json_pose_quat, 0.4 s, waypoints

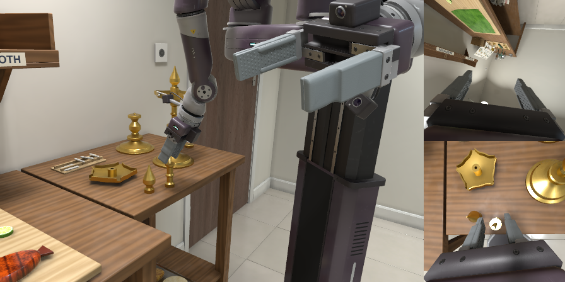R 273 -181 94, 34 -29 -89, -68 -73 -2, 44. L 293 429 376, 94 13 -31, -18 98 -13, 94. Base. Camera 447 713 403, -31 -91 -28, -95 30 5
{"right": {"position": [0.273, -0.181, 0.094], "rotation": [0.077, 0.905, -0.357, 0.217], "gripper": 0.044}, "left": {"position": [0.293, 0.429, 0.376], "rotation": [0.588, -0.109, 0.802, 0.001], "gripper": 0.094}, "base": [0.000, 0.000, 0.000]}

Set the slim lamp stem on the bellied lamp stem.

{"right": {"position": [0.272, -0.180, 0.063], "rotation": [0.076, 0.906, -0.357, 0.217]}, "left": {"position": [0.293, 0.430, 0.376]}}
